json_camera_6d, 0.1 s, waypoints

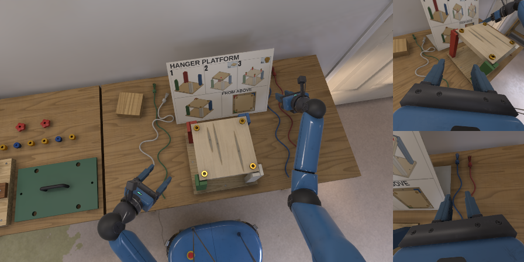R 366 -152 1088, -18 -35 92, 96 -27 8, 32. L -127 150 871, 50 -53 68, 83 53 -20, 64. Base. Camera 1940, -1 -33 -94
{"right": {"position": [0.366, -0.152, 1.088], "rotation": [-0.218, -0.898, -0.382, 0.959, -0.269, 0.085], "gripper": 0.032}, "left": {"position": [-0.127, 0.150, 0.871], "rotation": [0.257, -0.662, -0.704, 0.825, 0.530, -0.196], "gripper": 0.064}, "base": [0.000, 0.000, 0.000]}

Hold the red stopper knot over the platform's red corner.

{"right": {"position": [0.377, -0.156, 1.100], "rotation": [-0.205, -0.912, -0.355, 0.966, -0.246, 0.075], "gripper": 0.032}, "left": {"position": [-0.127, 0.151, 0.871], "rotation": [0.261, -0.661, -0.704, 0.827, 0.530, -0.190], "gripper": 0.064}, "base": [0.000, 0.001, 0.000]}
